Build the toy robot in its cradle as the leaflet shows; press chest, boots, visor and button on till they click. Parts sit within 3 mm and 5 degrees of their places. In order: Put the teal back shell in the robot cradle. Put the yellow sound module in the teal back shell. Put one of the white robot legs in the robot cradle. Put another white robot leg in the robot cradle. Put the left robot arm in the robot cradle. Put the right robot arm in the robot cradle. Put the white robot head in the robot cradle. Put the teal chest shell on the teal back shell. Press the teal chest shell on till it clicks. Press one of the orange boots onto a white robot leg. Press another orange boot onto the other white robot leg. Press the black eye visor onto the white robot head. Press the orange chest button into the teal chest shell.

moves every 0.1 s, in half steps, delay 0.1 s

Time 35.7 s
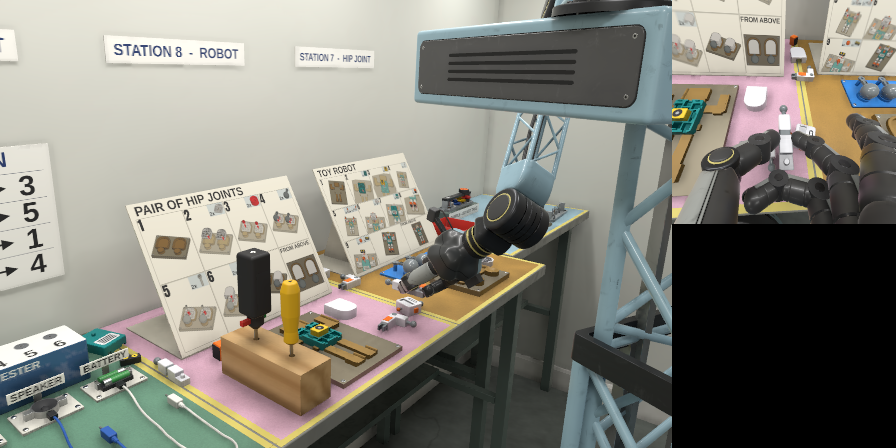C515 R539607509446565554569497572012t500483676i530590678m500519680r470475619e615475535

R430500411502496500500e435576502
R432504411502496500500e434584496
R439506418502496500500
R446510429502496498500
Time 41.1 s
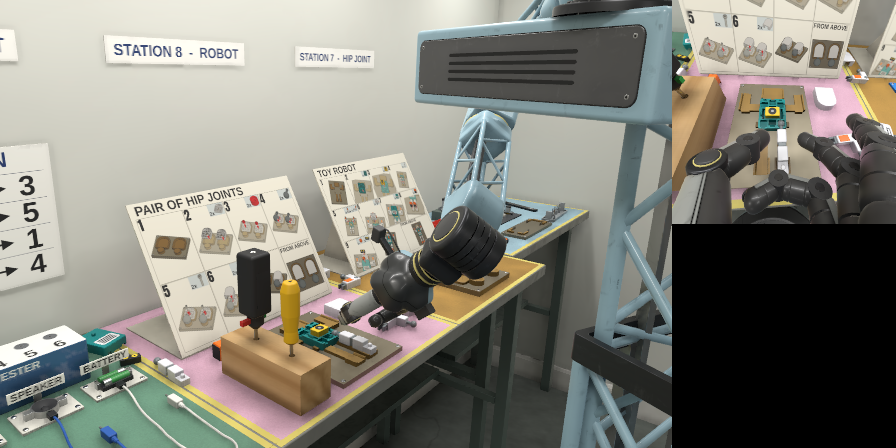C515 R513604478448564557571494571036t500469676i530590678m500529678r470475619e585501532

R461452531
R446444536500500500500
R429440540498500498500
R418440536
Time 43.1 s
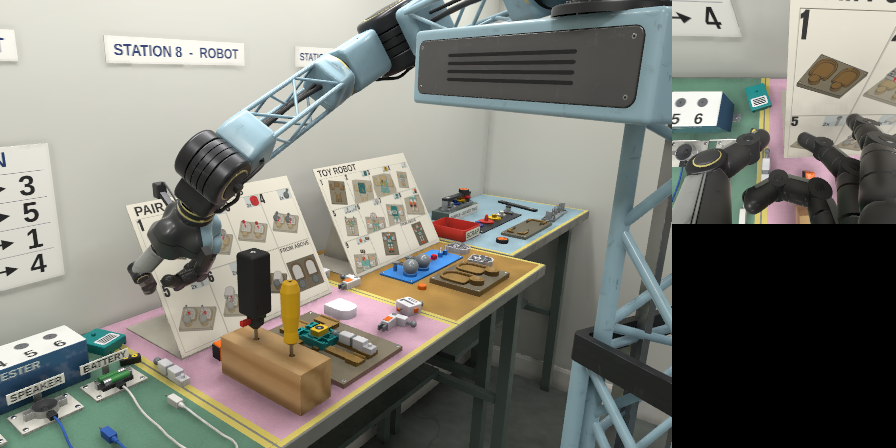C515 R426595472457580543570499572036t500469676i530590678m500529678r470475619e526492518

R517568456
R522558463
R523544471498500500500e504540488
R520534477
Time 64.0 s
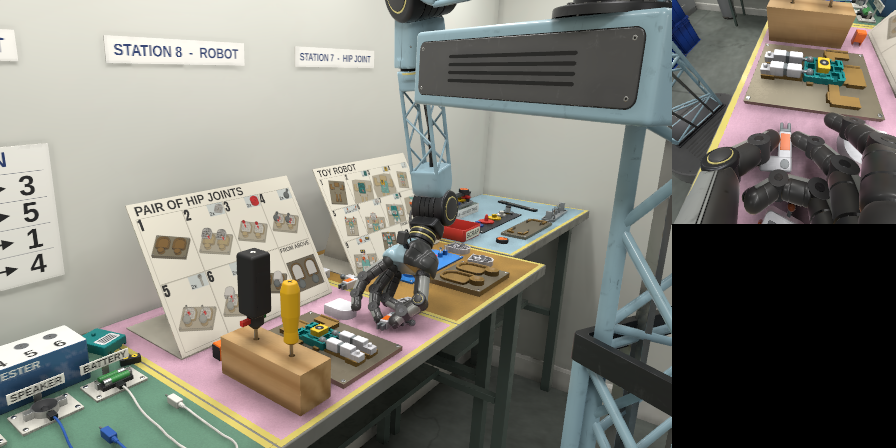C515 R529622509459569440418500557013t500483676i530561678m500519679r470475619e541463528

R494470501500506500500
R488468498500512500500
R484470500500518500500
R482476497500524502500
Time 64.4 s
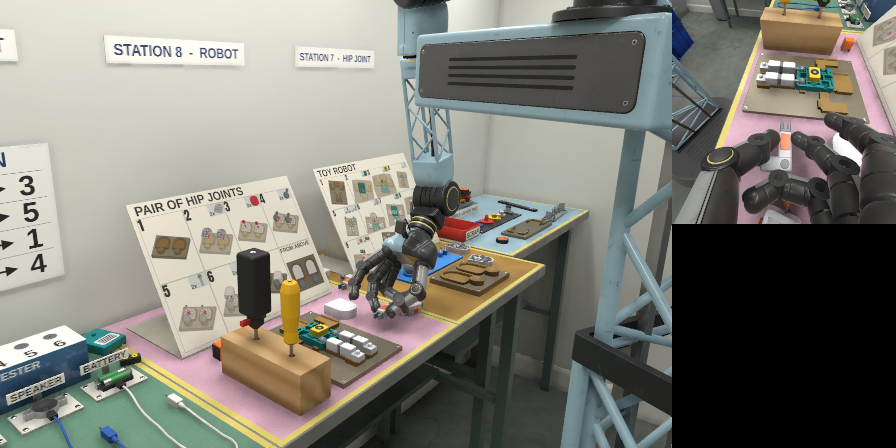C515 R527616509454569444422499563012t500483676i530561678m500519679r470475619e543456529

R480480499500532502500
R478484497500538502500
R476486496502538500500
R476488496502538502500e552482516
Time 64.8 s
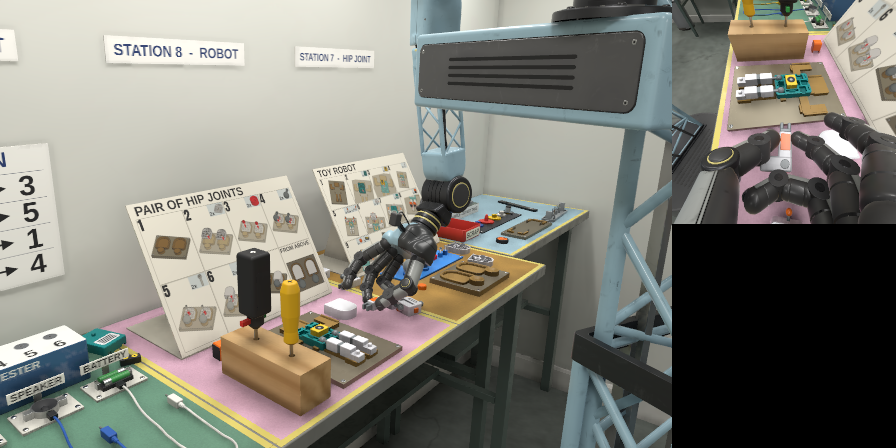C515 R522612509441569458441499580012t500483676i530561678m500519679r470475619e551451531

R478490497502540502500e556486516
R478492497502540502500e551492514
R477494494502540500500e545496511
R477494494502538500500e541498510
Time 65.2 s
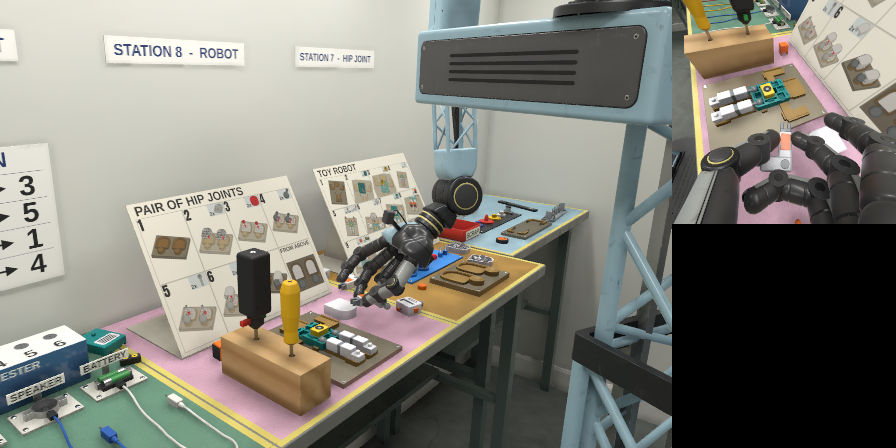C515 R516611509431568477466497594012t500483676i530561678m500519679r470475619e561449534

R476494496502538500500e529508506
R476496496502540502500e514512504
R475498494502540502500e502516502
R475498494502538500500e496516501
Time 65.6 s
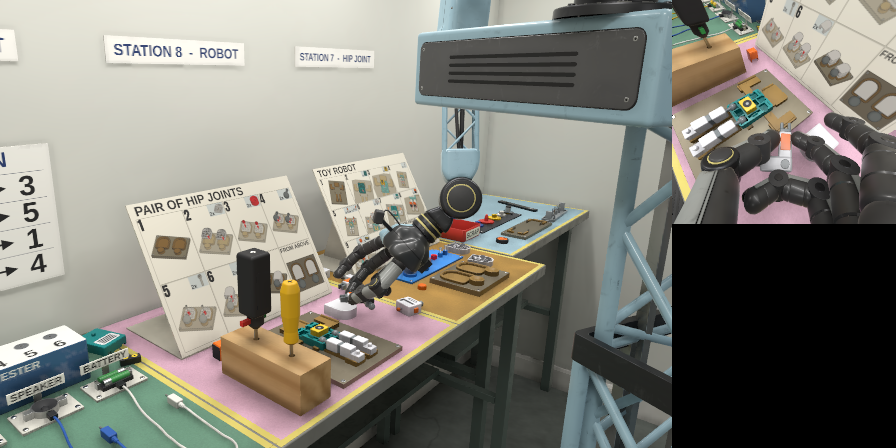C515 R511610509427568498494497600012t500483676i530561678m500519679r470475619e564450535

R477498494502538500500e488518500
R475498494502540500500
R473500494502540500500
R472502496502540500500
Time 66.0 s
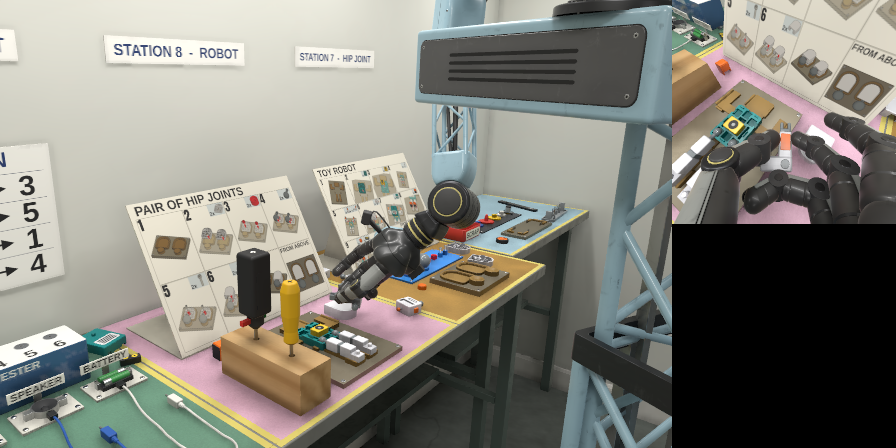C515 R506609509429568519523496597012t500483676i530561678m500519679r470475619e561454534

R474504496502540500500
R474504496502538498500
R474504496504534499500
R476504496504530501500
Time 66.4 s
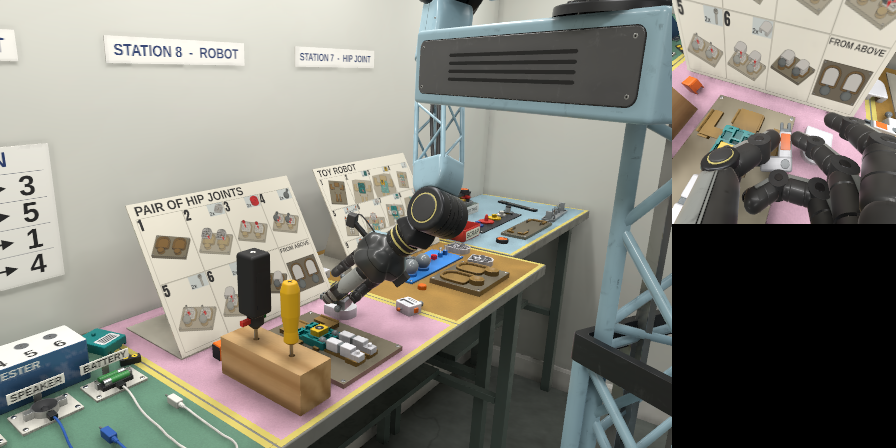C515 R501610509438568538548495588012t500483676i530561678m500519679r470475619e555461533

R480504497502526500500
R482506497500522500500e467522491
R482508497502518500500e471520492
R482510497502514500500e481524493
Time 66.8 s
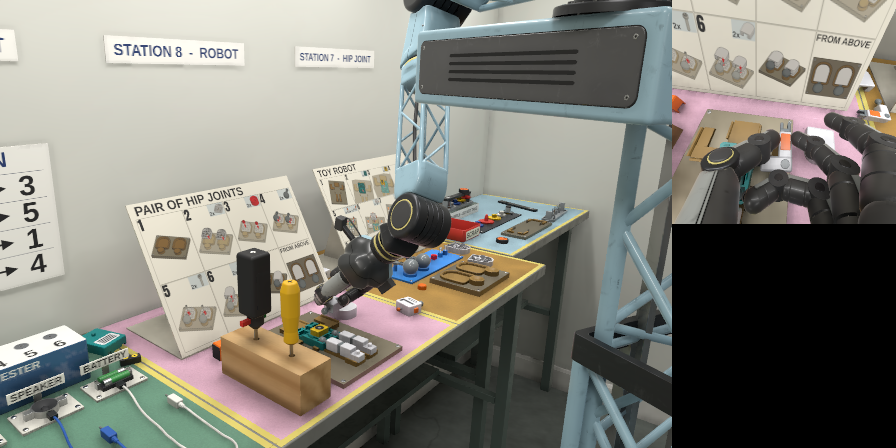C515 R497612508445568549562494578012t500483676i530561678m500519679r470475619e550466532

R490512499e490520497
R496512501e492514497
Re500508500
R500502500
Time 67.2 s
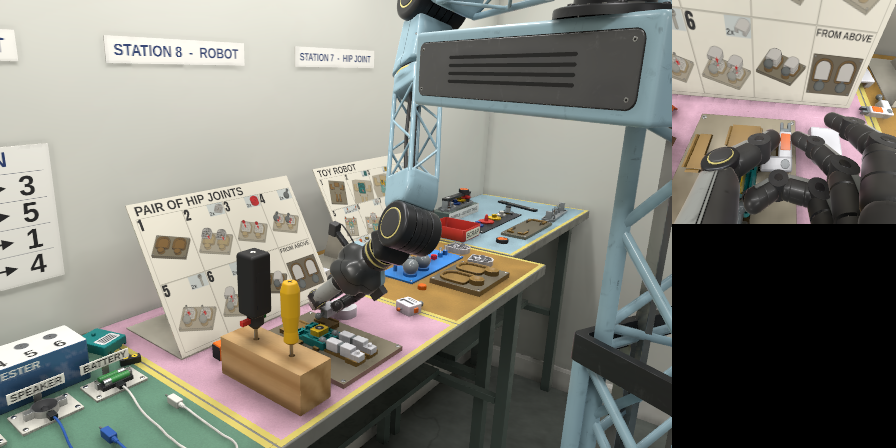C515 R496614508446568551564494576012t500483676i530561678m500519679r470475619e548469531

hold
hold
hold
R498504500500502498500
R498508498502502498500
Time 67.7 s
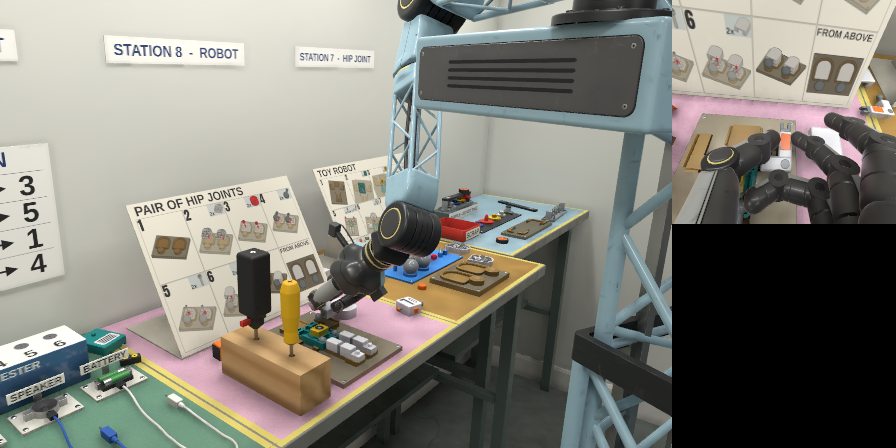C515 R496614508447568551564494576012t500483676i530561678m500519679r470475619e548469531

R498512498
R498512498502500498500
R498510498
R498508498
